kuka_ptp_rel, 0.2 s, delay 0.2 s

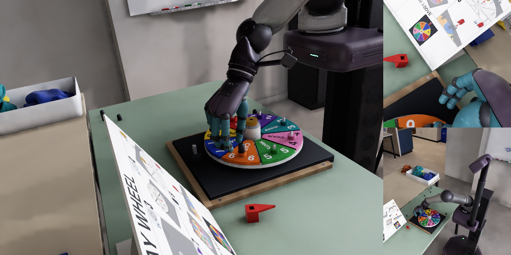R joints -70 55 -53 110 113 30 -83, 505 258 97, -1 0 -100, 91 42 -1, 26, tips 15 27 125, 24 67 125, 7 68 125, -10 40 66, -21 39 59. Torso joints 720. Base. Camera 758 813 448, -25 -86 -45, -93 34 -12

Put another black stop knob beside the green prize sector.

PTP_REL {A1 5.55, A2 4.27, A3 1.81, A4 -8.50, A5 -4.17, A6 0.78, A7 5.04}
GRIP(27.3)
SET_thumb({thumb_x 1.3, thumb_y 2.9, thumb_z -0.5})
